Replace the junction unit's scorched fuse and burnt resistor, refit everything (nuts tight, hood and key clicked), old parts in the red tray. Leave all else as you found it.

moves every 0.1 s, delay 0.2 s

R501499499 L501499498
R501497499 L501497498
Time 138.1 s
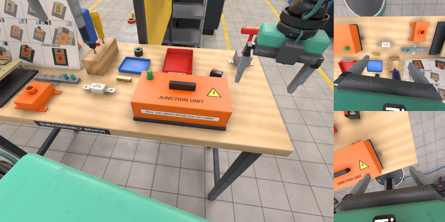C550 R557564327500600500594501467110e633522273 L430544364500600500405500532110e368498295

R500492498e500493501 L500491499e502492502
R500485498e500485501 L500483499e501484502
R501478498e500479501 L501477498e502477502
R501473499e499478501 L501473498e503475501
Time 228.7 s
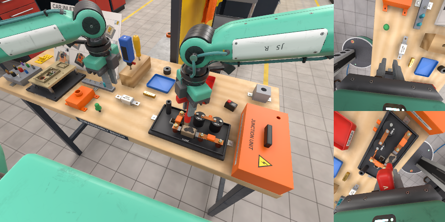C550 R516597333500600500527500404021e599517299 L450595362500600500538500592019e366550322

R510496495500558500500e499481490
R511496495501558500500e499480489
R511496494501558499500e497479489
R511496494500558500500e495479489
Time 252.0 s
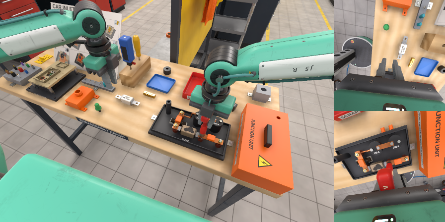C550 R529606327500600500592500462021e610520293 L450595362500600500538500592019e366550322

R501498499501443500500
R501493499501464500500
R500489499500490501500
R500491499500522501500e498490497
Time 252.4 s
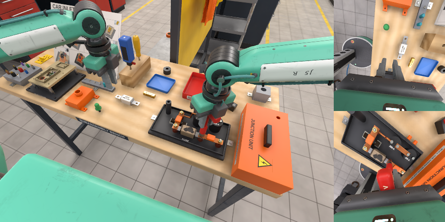C550 R530606327500600500589500546021e613526294 L450596362500600500538500592019e366550322

R500496498500547500500e494486498
R499498499500559500500e493486499
R499499499500561500500
R500499499500561500500e492486499
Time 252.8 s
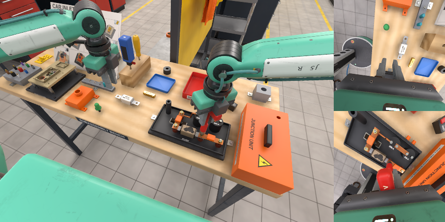C550 R530603327500600500597500526021e612522293 L450595362500600500538500592019e366550322

R500499499500561500500
R500498499500560500500e491484498
R500498499500560500500
R501498499500561500500e490482496
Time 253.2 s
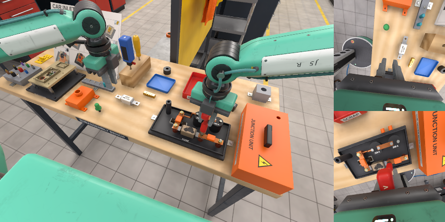C550 R529603327500600500581500441021e609516292 L450595362500600500538500592019e366550322

R501499500501561500500
R500499500501561500500
R501499499500561500500e486482497
R502498499500561500500
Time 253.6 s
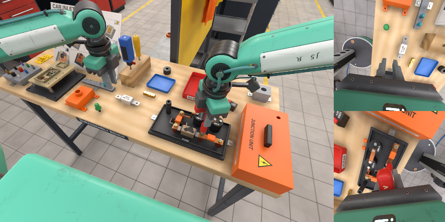C550 R529603327500600500505500400021e605508290 L450595362500600500538500592019e366550322

R501498499500560500500e482479495
R501499499500560500500
R502499499500561500500
R502498499500561500500e476478493
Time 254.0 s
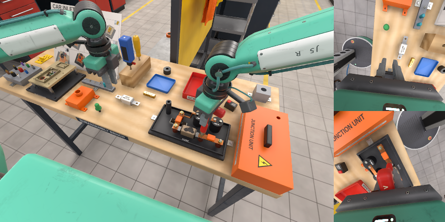C550 R529603328499600500426499433021e599500288 L450596362500600500538500592019e366550322

R502498498500561500500
R502498498500561499500
R502499498500560499500
R502499499500560500500
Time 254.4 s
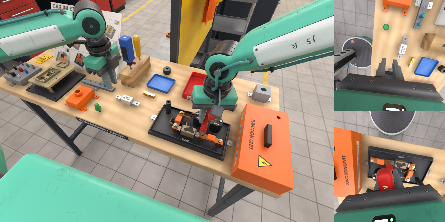C550 R530603328499600500401499516021e589490285 L450596362500600500538500592019e366550322

R502498498500561500500e465482491
R501498497500561500500
R501499497500556500500e473490494
R501501498500536500500e490500500
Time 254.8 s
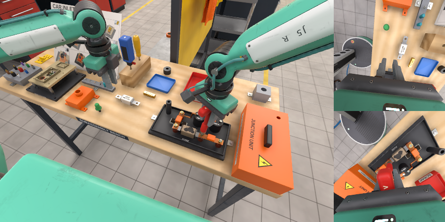C550 R530603328499600500450499587021e576481281 L450596362500600500538500592019e366550322

R501503499
R501505499500502500500
R501506499
R500503498
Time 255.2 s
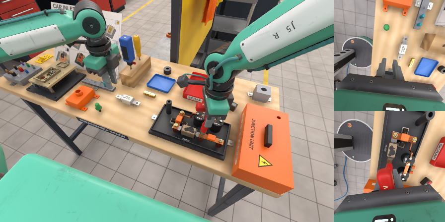C550 R530604328499600501502500600021e569479279 L450595362500600500538500592019e367550322

hold
hold
hold
R501499499500476500500
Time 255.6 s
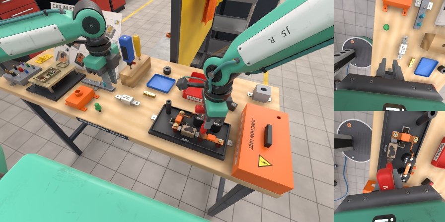C550 R530605327500600500503500600021e568479280 L450595362500600500538500592019e367550322

R500499500500451500500
R500499500500440501500
R500499500500440501500
R500499499500440501500
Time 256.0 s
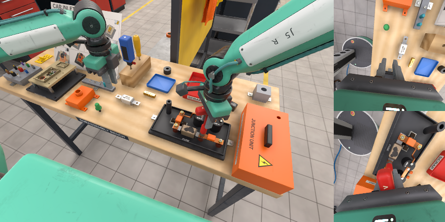C550 R530605328501600501469500595021e574482282 L450595362500600500538500592019e367550322

R499499499500440501500
R499499499500440501500
R499499498500441501500
R499499498500441501500
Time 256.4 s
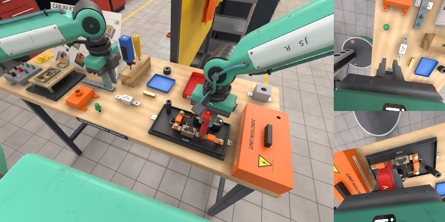C550 R530605328500600501407500536021e588491286 L450595362500600500538500592019e366550322

R499499498499440501500e521525509
R499500498499440501500
R499500498500440501500
R500499497500440501500e515522505
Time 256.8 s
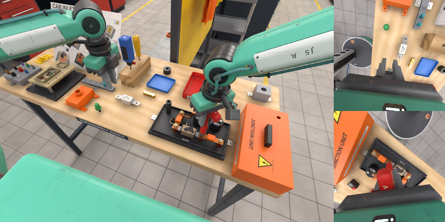C550 R529605328500600501412500452021e598500289 L450595362500600500538500592019e366550322

R500499497500440501500
R500499497500440500500
R500499498500440500500e510519505
R501499498499440500500
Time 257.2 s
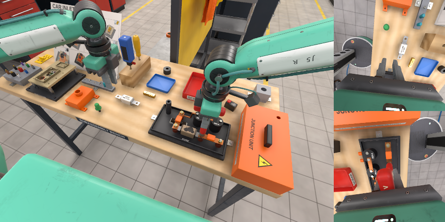C550 R529605327499600500481500402021e605509291 L450595362500600500538500592019e366550322

R501499498500440500500e509517503
R501499498500440500500
R501499499500440500500e506515503
R502499499500439501500
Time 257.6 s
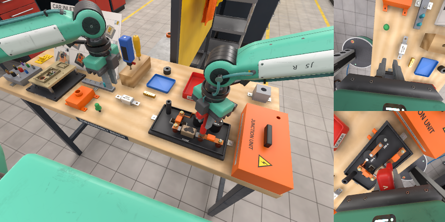C550 R529605327500600500564500423021e609517293 L450595362500600500538500592019e366550322

R502499499501439501500e507514501
R501499499501440501500
R501499500501444500500
R501499500501464500500
